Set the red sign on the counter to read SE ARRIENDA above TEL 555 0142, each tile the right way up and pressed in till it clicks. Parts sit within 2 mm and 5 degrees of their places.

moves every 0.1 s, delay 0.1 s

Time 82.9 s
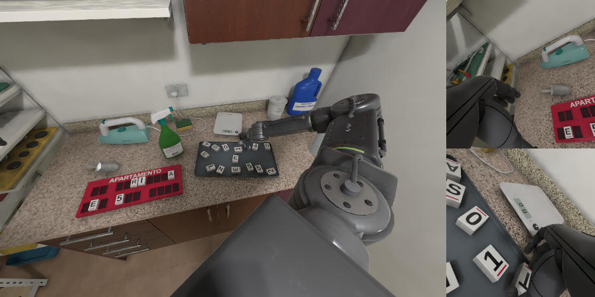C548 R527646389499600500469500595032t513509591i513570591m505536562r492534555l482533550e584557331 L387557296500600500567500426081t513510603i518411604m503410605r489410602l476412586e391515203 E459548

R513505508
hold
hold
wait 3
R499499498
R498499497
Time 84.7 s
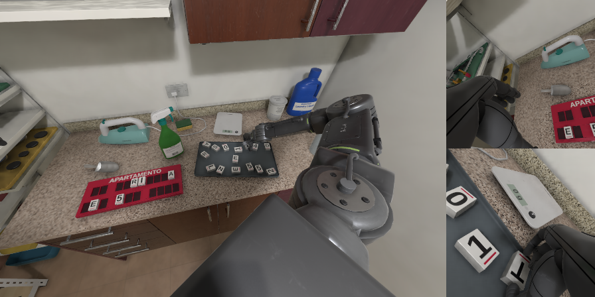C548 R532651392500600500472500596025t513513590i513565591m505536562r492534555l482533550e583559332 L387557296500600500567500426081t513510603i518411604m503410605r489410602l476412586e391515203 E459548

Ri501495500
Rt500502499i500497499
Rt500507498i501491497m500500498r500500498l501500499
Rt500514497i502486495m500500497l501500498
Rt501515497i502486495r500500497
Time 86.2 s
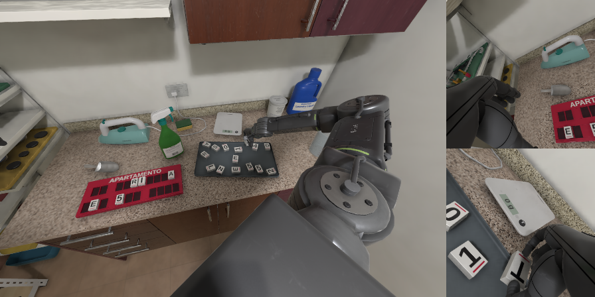C548 R531642392500600500472500596022t513515591i515563592m505537554r492534549l482534544e587557329 L387557296500600500567500426081t513510603i518411604m503410605r489410602l476412586e391515203 E459548

hold
R500499499
hold
Rr500501499 B503505500
B508515500
B515527500
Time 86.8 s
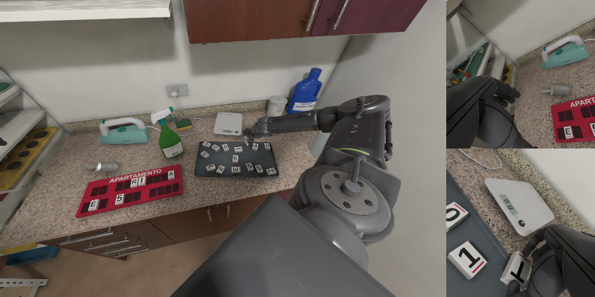C548 R531642392500600500472500596022t513515591i515563592m505538553r491535548l482535543e586557328 L387557296500600500567500426081t513510603i518411604m503410605r489410602l476412586e391515203 E459548

B520537500
B525545500
B529552500
B532557500
B533559500
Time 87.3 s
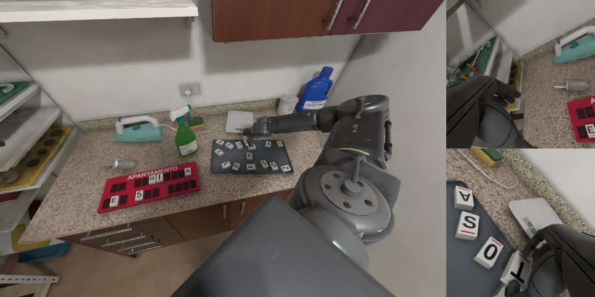C548 R531642391500600500472500596022t513515591i515563592m505538553r491535547l482535543e586557329 L386558296500600500567500426081t513510603i518411604m503410605r489410602l476412586e391515203 E459548

B533559500
B532557500
B530554500
B527548500
B522540500
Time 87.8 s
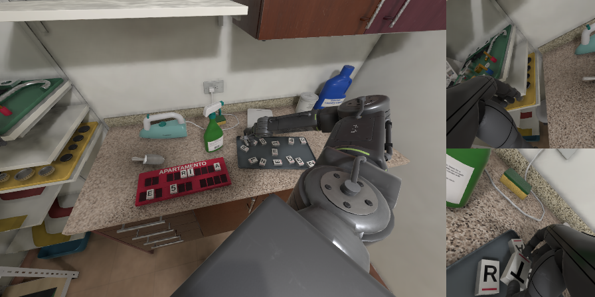C548 R532642392500600500472500596022t513515591i515563592m505538553r491535547l482535543e588557328 L388558296500600500567500426081t513510603i518411604m503410605r489410602l476412586e392515203 E459548

B517531500
B511520500
B505509500
hold
hold
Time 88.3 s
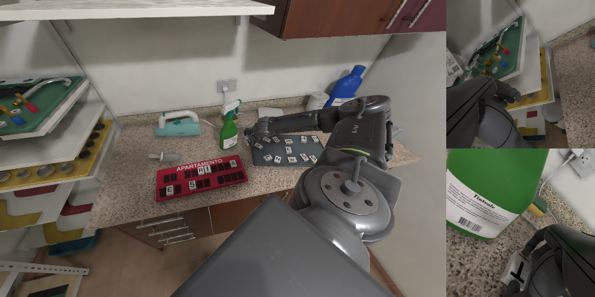C548 R533642392500600500472500596022t513515591i515563592m505538553r491535547l482535543e589557329 L388558296501600500567499426081t513510603i518411604m503410605r489410602l476412586e393514203 E459548

hold
hold
hold
hold
Rt503516495r500501500
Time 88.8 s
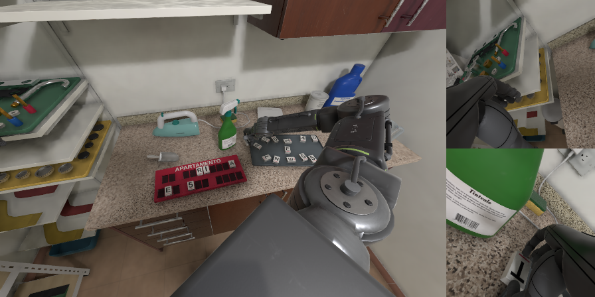C548 R531642392500600500472500596022t513515591i515563592m505538553r491535547l482535543e587557328 L387557296500600500567500426081t513510603i518411604m503410605r489410602l476412586e391515203 E459548

hold
hold
hold
hold
hold
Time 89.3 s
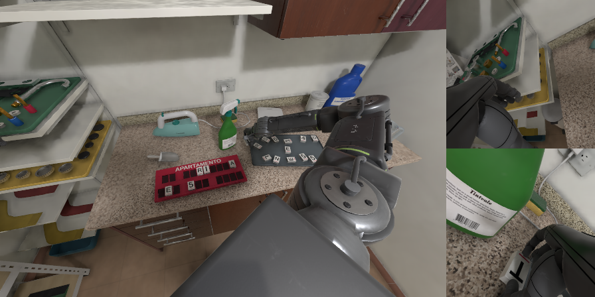C548 R531642392500600500472500596023t515515591i514562592m505538553r492536547l482535543e587557328 L387557296500600500567500426081t513510603i518411604m503410605r489410602l476412586e391515203 E459548

R498497488500495500500
R497496476500489500500
R495497458500481500500
R492498445500474500500
R489499435500469500500
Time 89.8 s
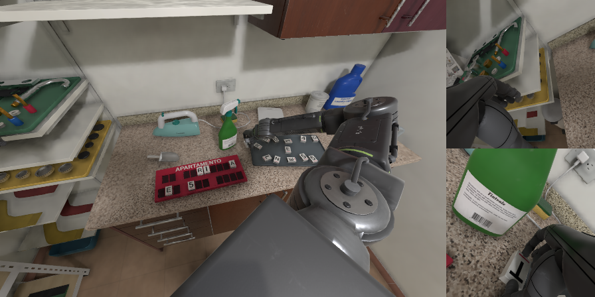C548 R531642385500600500462500593023t515515591i514562592m505538553r492536547l482535543e590556325 L387558296500600499567500426081t513510603i518411604m503410605r489410602l476412586e391515203 E459548

R485499431500465500500
R482499432500463500500
R480500434499462500500
R478500438499462501500
R475500441499462501500
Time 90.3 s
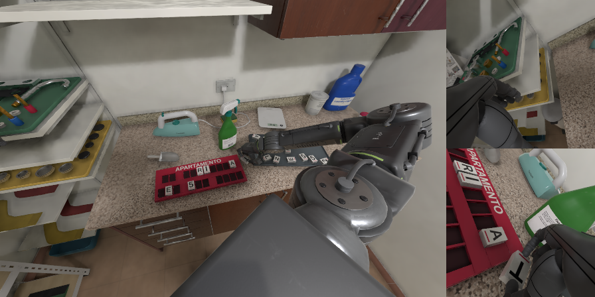C548 R524641356501600501420500560023t515515591i514562592m505538553r492536547l482535543e598554317 L387557296500600500567500426081t513510603i518411604m503410605r489410602l476412586e391515203 E459548

R473500445499462501500
R470500449500462500500
R468500453499462500500t500516494i502485494
R465500456499462500500
R463500460499462500500
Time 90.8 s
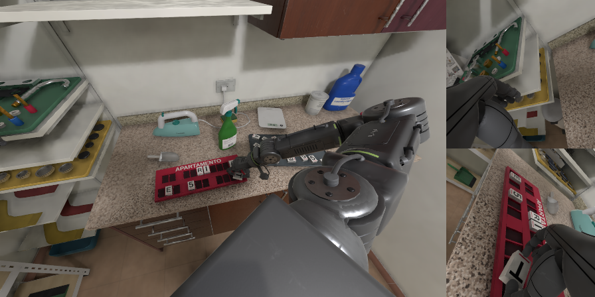C548 R514642337500600501401500515023t515515591i514562592m505538553r492536547l482535543e595554320 L387557296500600500567500426081t513510603i518411604m503410605r489410602l476412586e391515203 E459548

R461499463500462501500
R459499468500462501500e464519531
R457499472500462501500e455517534
R455499476500463500500e446517535
R453499480500463500500
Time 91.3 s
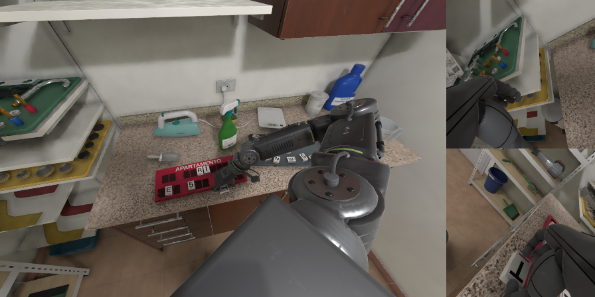C548 R498642322500600500408500461022t515515591i514563592m505538553r492536547l482535543e582561332 L387557296500600500567500426081t513510603i518411604m503410605r489410602l476412586e391515203 E459548

R450499484500463500500
R448499487500463500500
R446499491500463500500
R444499495500463500500
R442498499500463500500
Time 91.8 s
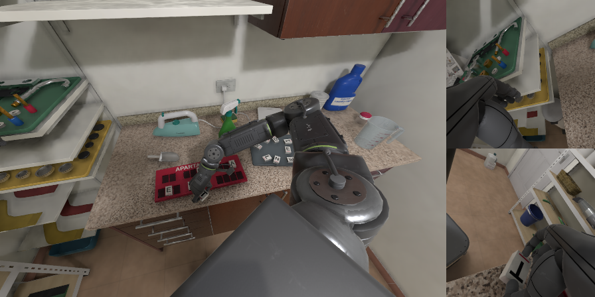C548 R477642316500600500442500419022t515515591i514563592m505538553r492536547l482535543e556568343 L387557296500600500567500426081t513510603i518411604m503410605r489410602l476412586e392514203 E459548

R439499502500463500500
R437500506500463501500e409510491
R436502509500463501500e405504482
R440505511501466501500e407498474
R446507511501471501500e413496466
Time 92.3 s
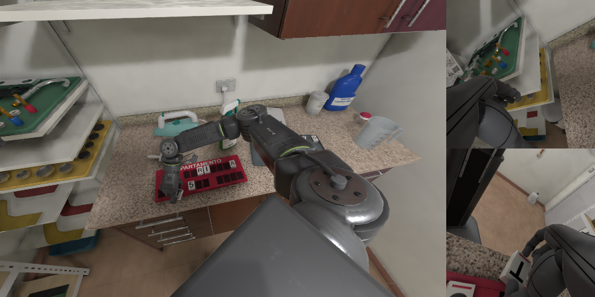C548 R452642317501600499493499400022t515515591i514563592m505538553r492536547l482535543e519573342 L388558296500600500567500426081t513510603i518411604m503410605r489410602l476412586e392514203 E459548

R459507510501478501500e430494466
R472505508501485501500t499516494e446491470
R486503506502492501500e468492481
hold
hold
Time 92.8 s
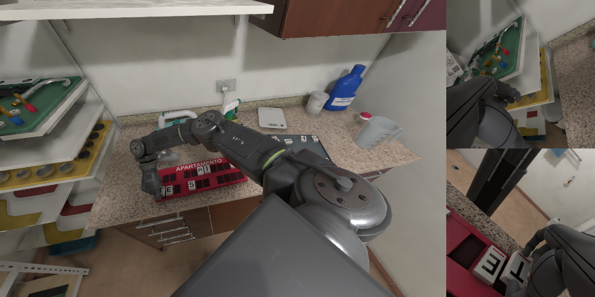C548 R435645320500600499524499403022t514515591i514563592m505538553r492536547l482535543e492570330 L388557296500600500567500426081t513510603i518411604m503410605r489410602l476412586e393514203 E459548

hold
hold
hold
hold
hold
R503499500
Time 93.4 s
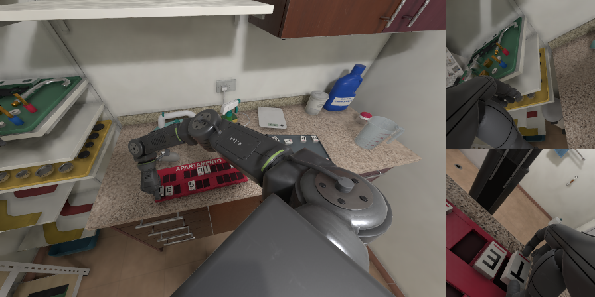C548 R434645321500600500525500403022t513515591i514563592m505538553r492536547l482535543e491569330 L388557296500600500567500426081t513510603i518411604m503410605r489410602l476412586e392514203 E459548

R504499500
hold
hold
hold
R501503500
R500507501
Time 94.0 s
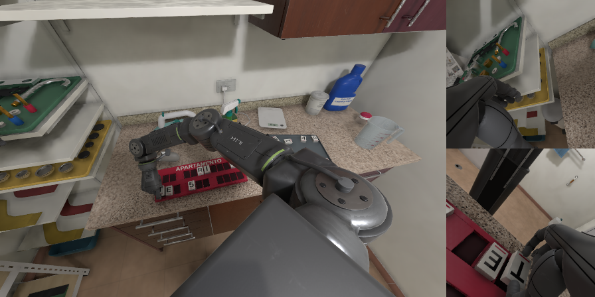C548 R435645321500600500525500403022t513515591i514563592m505538553r492536547l482535543e492569330 L388557296500600500567500426081t513510603i518411604m503410605r489410602l476412586e392514203 E459548

R500509500
R501509500
R501508499500500500500
R502508499
R502508499
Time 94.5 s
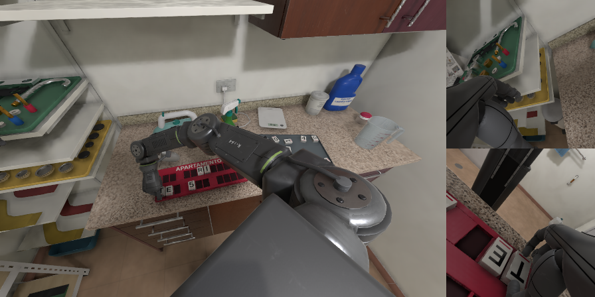C548 R435648321500600500525500403022t513515591i514563592m505538553r492536547l482535543e490572328 L388557296500600500567500426081t513510603i518411604m503410605r489410602l476412586e392514203 E459548

R502507499
hold
R502506499
hold
Rt502515496
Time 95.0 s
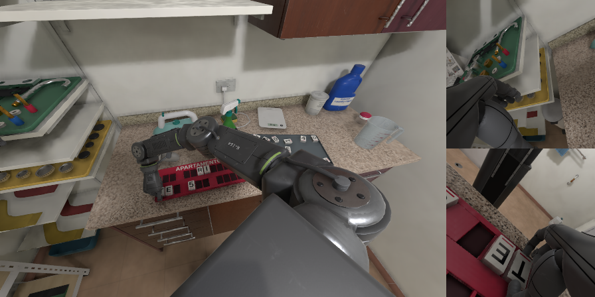C548 R434650322500600500524500403022t513516590i514564591m505538553r492536547l482535543e489573327 L387557296500600500567500426081t513510603i518411604m503410605r489410602l476412586e392514203 E459548

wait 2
R502501499t501508498i501491498
R502498499t499500500i500500501e498496499
R502497499t500499500i500501500
Rt500498500i500502500
R502497499t499498500i500502500
R502495499t498497500i499502500
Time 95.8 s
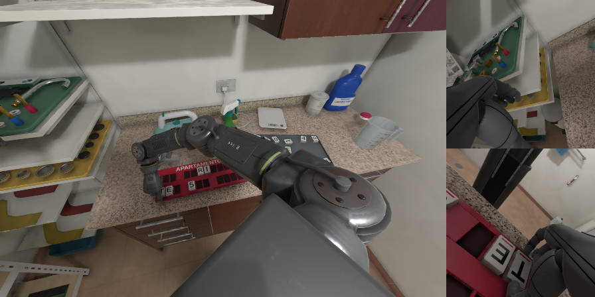C548 R435650321500600500525500403025t513514590i514565591m505538553r492536547l482535543e490573327 L388558296500600500567500426081t513510603i518411604m503410605r489410602l476412586e392515203 E459548

R501489499t499495501i499504500m500499503r500498502l500499501
R503483500500501500500t500496501m500500505r500498503l500498505
R511479501500505500500m500500505r500499506l500499503
R524480503500510500500m500500505r500499505
R541486505500517500500m500500504l500500501e552481535
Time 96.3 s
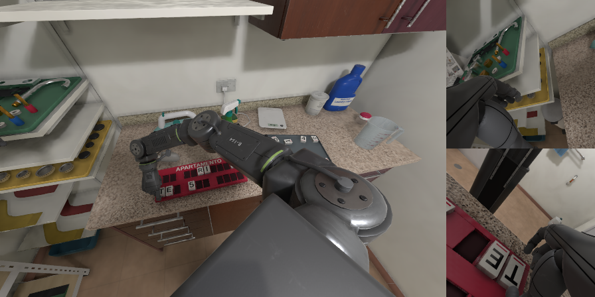C548 R435645322500600500523500403032t512509591i513569591m505537557r492534551l482533546e492569330 L388558296500600500567500426081t513510603i518411604m503410605r489410602l476412586e392515203 E459548

R555492508500523500500m500500503r500500502e567480536
R567497510499529500500i499500500m500500502r500500502e580482533
R574499512499532500500l500500501e589484526
R577500513499534500500l501500501e593487517
R577500514499534500500l501500501e594487507
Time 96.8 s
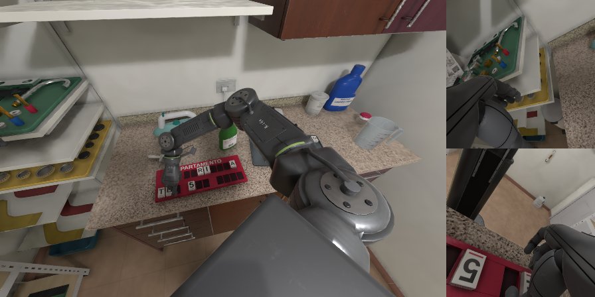C548 R457642325500600501490501400032t512509591i513570591m505537562r492534555l482533548e520561345 L388558296500600500567500426081t513510603i518411604m503410605r489410602l476412586e392515202 E459548

R575499515499535500500l500500501e592491497
R574499517499534500500l500500501e593498486
R573499519499534499500l500500501
R573500520500534499500
R572500521500534499500l500500501
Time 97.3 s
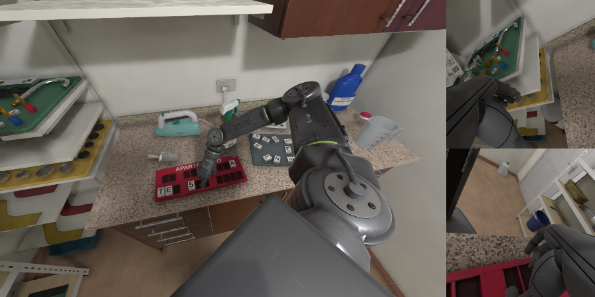C548 R488641333499600500443500418032t512509591i513570591m505537562r492534556l482533549e560557344 L387557296500600500567500426081t513510603i518411604m503410605r489410602l476412586e392514203 E459548

R571500522500534500500
R570500524500534500500
R570500524500534499500
R569500526500534499500
R569500527500534499500
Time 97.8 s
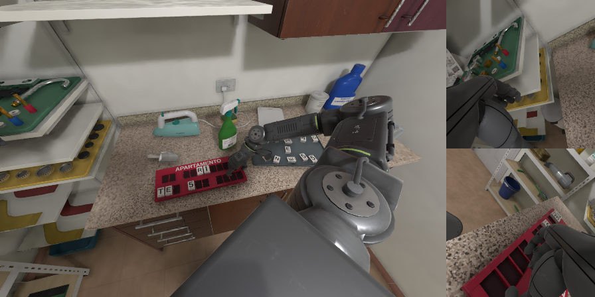C548 R517641343499600500411499455032t512509591i513570591m505537562r492534556l482533550e590557325 L387557296500600500567500426081t513510603i518411604m503410605r489410602l476412586e391514203 E459548

R568502529500534500500
R568504530500534500500
R567506532500534499500
R565508532500533499500
R559509530501530499500
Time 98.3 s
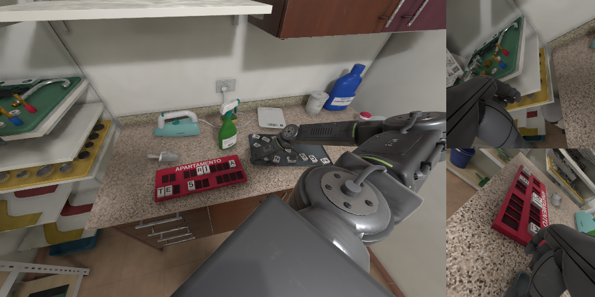C548 R546643356499600499400499504032t512509591i513570591m505537562r492534556l482533550e603555309 L387557296500600500567500426081t513510603i518411604m503410605r489410602l476412586e391515203 E459548

R551510527501526499500
R537510520501520499500e502507494
R525509514501514499500
R513506507501508500500
hold
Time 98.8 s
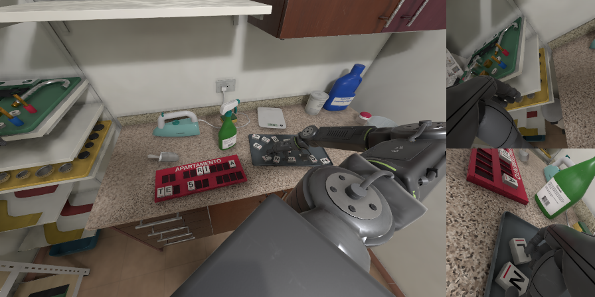C548 R566647367500600500408500539032t512509591i513570591m505537562r492534556l482533550e605558305 L387558296500600500567500426081t513510603i518411604m503410605r489410602l476412586e391515203 E459548

R501500500
hold
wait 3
R498499498
hold
hold
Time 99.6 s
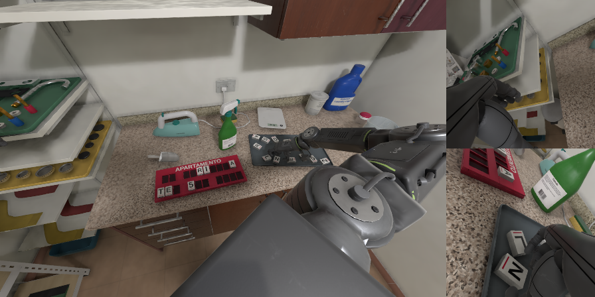C548 R567648368500600500409500542032t512509591i513570591m505537562r492534556l482533550e605559305 L387558296500600500567500426081t513510603i518411604m503410605r489410602l476412586e391515203 E459548

hold
hold
R501492506500504500500
R502486514500509500500
R504483525500516500500
R506485534500522500500
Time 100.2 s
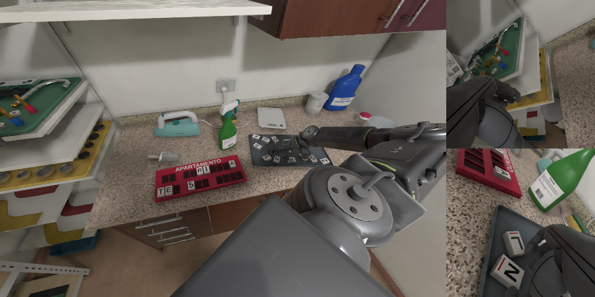C548 R567647370500600500411500545032t512509591i513570591m505537562r492534556l482533550e605558305 L387558296500600500567500426081t513510603i518411604m503410605r489410602l476412586e391515203 E459548

R507491542500527500500
R508497547500530500500
R509502549500532500500
R509505549501532499500
R508508545501529499500
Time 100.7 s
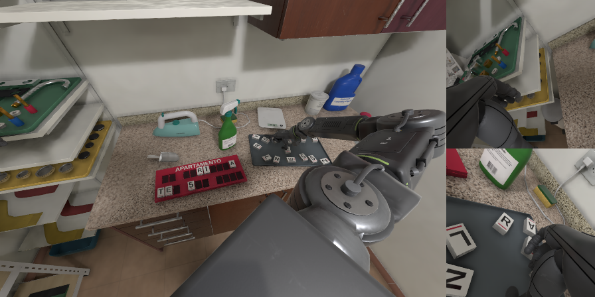C548 R570643388500600499433500575032t512509591i513570591m505537562r492534556l482533550e600556314 L387558296500600500567500426081t513510603i518411604m503410605r489410602l476412586e391515203 E459548

R507510539501525499500
R505510529501519500500
R504508520501513500500
R503505510
R502502504501504499500
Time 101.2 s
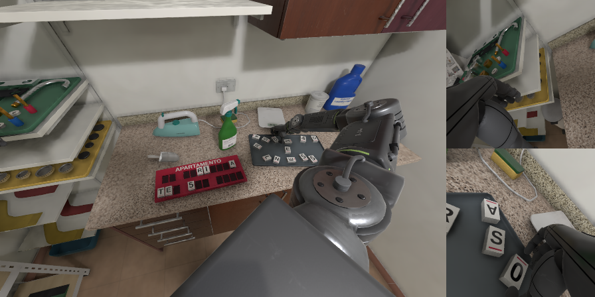C548 R572647403499600499462500592032t512509591i513570591m505537562r492534556l482533550e591557325 L387558296500600500567500426081t513510603i518411604m503410605r489410602l476412586e391515203 E459548

hold
hold
hold
hold
R500506499t501505499i501495500
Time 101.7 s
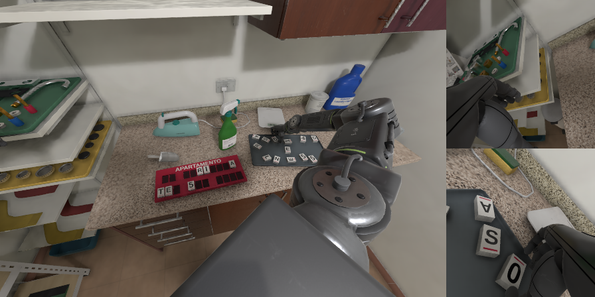C548 R573648405500600500465500594032t512509591i513570591m505537562r492534556l482533550e589558326 L387558296500600500567500426081t513510603i518411604m503410605r489410602l476412586e391515203 E459548

R500512499
R500512499i501495500
Rt500504500i500495500
Rt500504500i500495500
Rt500501500i500498500
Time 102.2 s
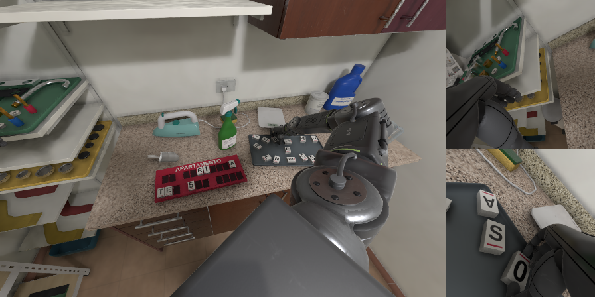C548 R573652405500600500465500594024t513513590i514564591m505537562r492534556l482533550e587559328 L387558296500600500567500426081t513510603i518411604m503410605r489410602l476412586e391515203 E459548

Rt500507499i501492498m500500498r500500498l501500498
Rt501513497i502487495m500500497
Rt501515497i502485494r500500497
Rt502515496i503484494m500500497l500500498
Rt502516496r500500498
Rm500500497r500500498l500500498
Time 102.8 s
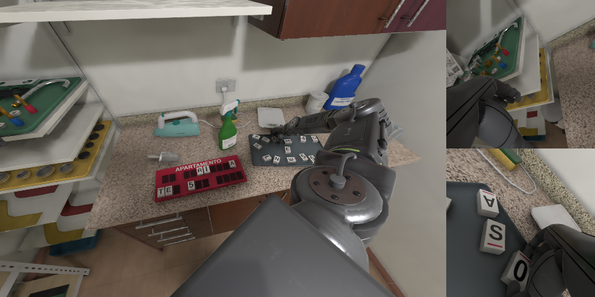C548 R573652405500600500465500594022t513515590i514563591m505537558r492534553l482533547e587559328 L387558296500600500567500426081t513510603i518411604m503410605r489410602l476412586e391515203 E459548

R499495498r500500498l501500498
R499487498
R497480493500497500500m500500498r500500498l500501498
R494476484500492500500
R487478470500485500500
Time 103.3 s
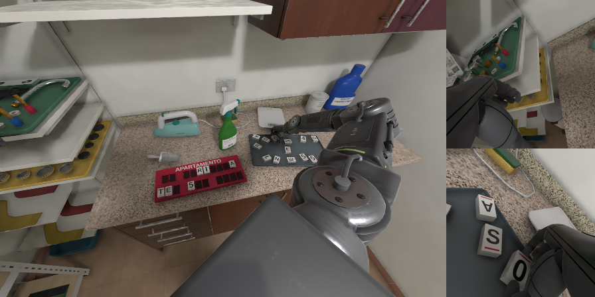C548 R572648404500600500464500593022t514515591i514563591m505537555r492533550l482534545e589558326 L387558296500600499567500426081t513510603i518411604m503410605r489410602l476412586e391515203 E459548

R479482456500477500500t501516495m500501498r500501498l500501499
R472486446500469501500
R468492439500464501500
R465496437500461501500
R464498438499460501500r499501499l500500499
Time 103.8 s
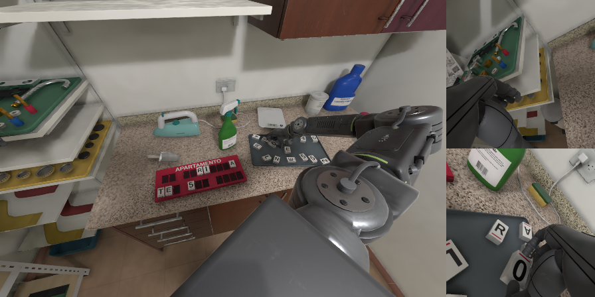C548 R563642385501600501432500573023t514515591i514563591m505538553r492534548l482535543e600555314 L387558296500600500567500426081t513510603i518411604m503410605r489410602l476412586e391515203 E459548

R464498442499460501500
R464499445499460501500
R464499448499460501500
R464499451499460501500
R464499455499459501500
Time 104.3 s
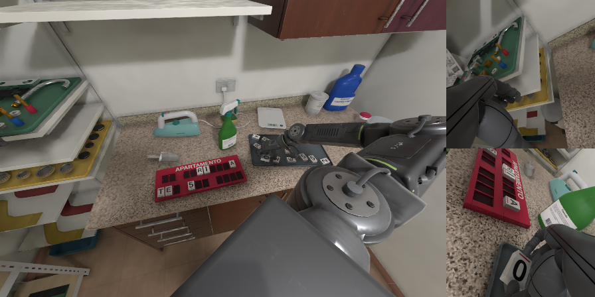C548 R549642362501600500403500525023t514515591i514563591m505538553r491535547l482535542e604556307 L387558296500600500567500426081t513510603i518411604m503410605r489410602l476412586e391515203 E459548

R464499459499459501500
R464499463499459500500
R464499466500460500500
R464499469500460500500
R465499472499460501500
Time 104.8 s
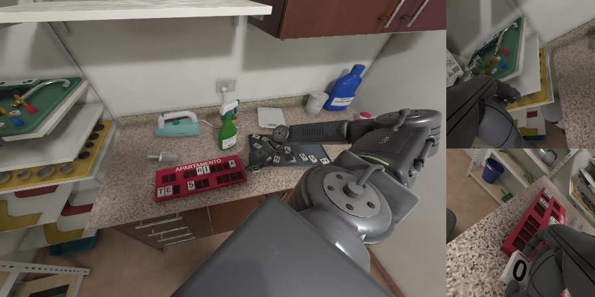C548 R534642346501600500406501467023t514515591i514563591m505538553r491535547l482535542e600556314 L387558296500600500567500426081t513510603i518411604m503410605r489410602l476412586e391515203 E459548

R465499476499460500500
R465499479499461500500
R464499483500461500500
R465499486500461501500
R465499490500461501500
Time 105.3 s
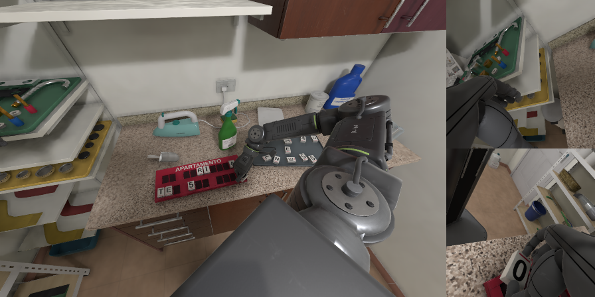C548 R519642337501600500439500421023t514515591i514563591m505538553r491535547l482535542e587557328 L387558296500600500567500426081t513510603i518411604m503410605r489410602l476412586e391515203 E459548

R465499494500461500500
R464500497500461500500e441502532
R464501500500461500500e436501529
R466503503500463500500
R470506505500467500500
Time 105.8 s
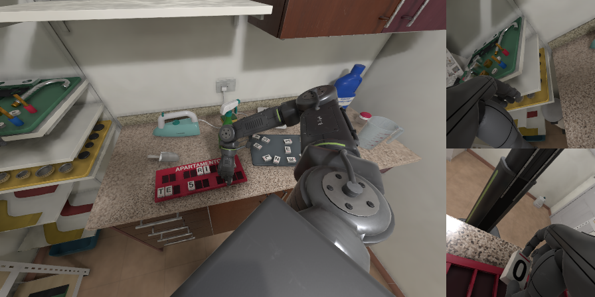C548 R504642335500600500492500400023t514515591i514563591m505538553r491535547l482535542e565558342 L387558296500600500567500426081t513510603i518411604m503410605r489410602l476412586e392514203 E459548

R476507505500473500500
R483507504500481500500
R490505502501488500500
hold
hold
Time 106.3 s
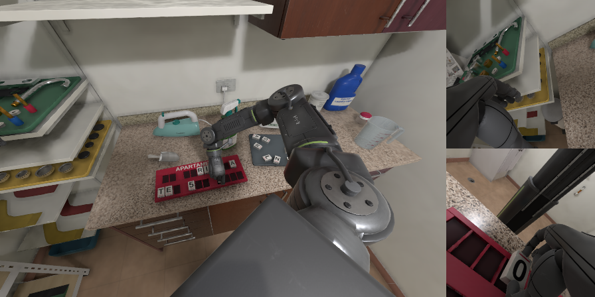C548 R496645337500600500525500403023t514515591i514563591m505538553r491535547l482535542e546560346 L388557296500600500567500426081t513510603i518411604m503410605r489410602l476412586e392514203 E459548

hold
R501500500500500500500
hold
R500502500
R499505500
R499508500
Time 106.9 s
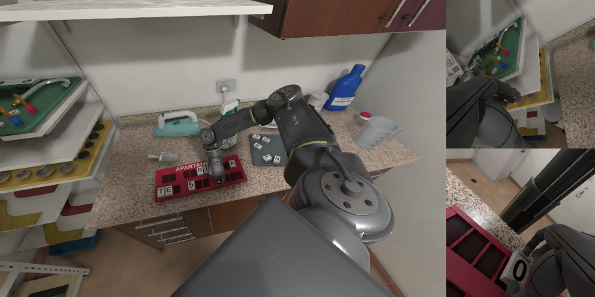C548 R496645338500600500526500403023t514515591i514563591m505538553r491535547l482535542e546560346 L387557296500600500567500426081t513510603i518411604m503410605r489410602l476412586e392514203 E459548

R500509499
R500508499
R500508499
R500507499
R501508499
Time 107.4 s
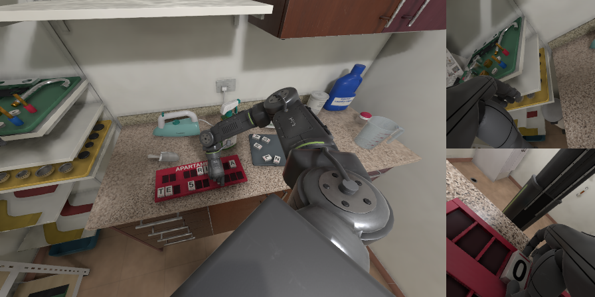C548 R495649338500600500526500403023t514515591i514563591m505538553r491535547l482535542e544562346 L387557296500600500567500426081t513510603i518411604m503410605r489410602l476412586e392514203 E459548

R501506499
R501506499
hold
hold
R500501499t500508499i501491498
R501498499t500500501i500499500
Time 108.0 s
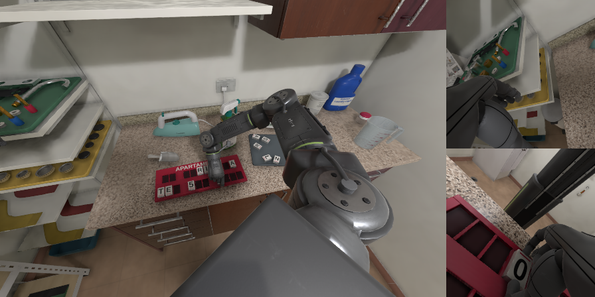C548 R495650338500600500526500403023t514515590i514563591m505538553r491535547l482535542e544563347 L387557296500600500567500426081t513510603i518411604m503410605r489410602l476412586e392515203 E459548

R501497499t500499500i500501500
Rt499498500i500501500
R500497499t499497500i500502500
R500496499t499497500i500502500
R500489499t500496501i499505500m500499503r500500502l500499503
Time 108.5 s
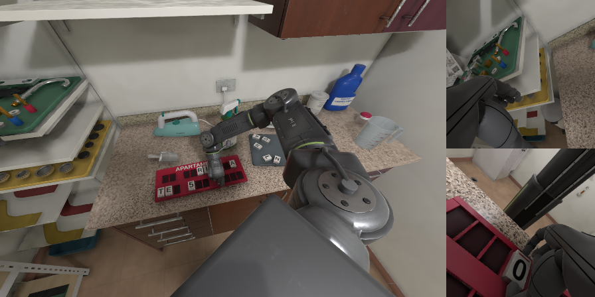C548 R495649338500600500526500403027t513512590i514566592m505538553r491535547l482535542e544563346 L387557296500600500567500426081t513510603i518411604m503410605r489410602l476412586e392514203 E459548

R501483498t500497501m500500505r500499503e502490501
R502479493i499503500m500500505r500499506l501498505
R503480487m500500505l500500503
R505483479i499500500m500499504l500500503
R506487475m500499504r500500502
